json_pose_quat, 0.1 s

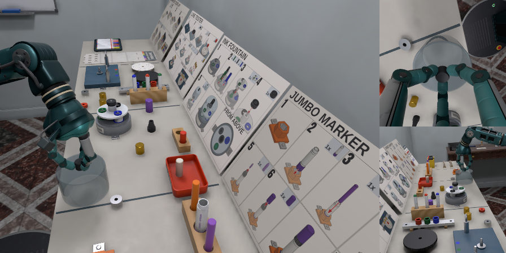R 384 -172 934, 0 0 -100, -59 81 0, 18, tips 0 -18 152, 14 8 153, -16 9 152. Camera 447 -706 1361, 31 78 -55, 94 -34 4
{"arm": {"position": [0.384, -0.172, 0.934], "rotation": [0.002, -0.308, 0.951, 0.001], "gripper": 0.018, "thumb": [0.000, -0.018, 0.152], "index": [0.014, 0.008, 0.153], "middle": [-0.016, 0.009, 0.152]}}

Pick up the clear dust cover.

{"arm": {"gripper": 0.023, "thumb": [0.000, 0.012, 0.133], "index": [-0.021, -0.012, 0.122], "middle": [0.020, -0.012, 0.122]}}
